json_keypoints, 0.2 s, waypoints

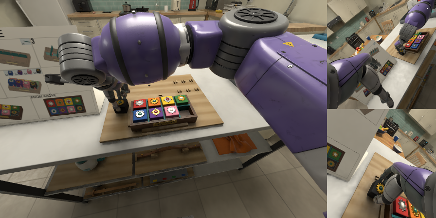R 535 97 51, 0 0 -100, 99 -15 0, 43, tips 15 15 125, 23 73 126, 6 73 126, -10 40 66. L 363 363 274, 0 -1 -100, -91 42 0, 96, tips 15 12 123, 21 -106 124, 4 -106 125, -13 -107 122. Base. Head -10 46. Camera 206 -14 332, 68 -12 -72, -17 -99 0
{"right": {"points": [535.0, 97.3, 170.7, 503.6, 101.5, 50.7, 565.9, 92.3, 50.6], "thumb": [15.2, 14.7, 124.8], "index": [23.4, 72.6, 125.7], "middle": [6.3, 72.8, 126.1], "ring": [-9.9, 39.9, 66.0]}, "left": {"points": [362.8, 364.1, 394.2, 309.9, 387.7, 274.2, 415.2, 339.1, 274.3], "thumb": [15.0, 12.0, 123.1], "index": [21.1, -105.7, 124.2], "middle": [4.0, -106.2, 125.3], "ring": [-12.5, -106.9, 121.5]}, "base": [0.0, 0.0, 0.000], "head": [-0.170, 0.806]}

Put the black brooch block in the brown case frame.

{"right": {"points": [535.0, 97.3, 171.2, 511.5, 100.4, 51.2, 558.0, 93.5, 51.2], "thumb": [15.7, 24.7, 123.3], "index": [23.4, 70.0, 124.7], "middle": [6.3, 67.3, 124.0], "ring": [-9.9, 39.9, 64.6]}, "left": {"points": [362.8, 363.9, 394.4, 309.8, 387.5, 274.3, 415.2, 339.0, 274.4]}}
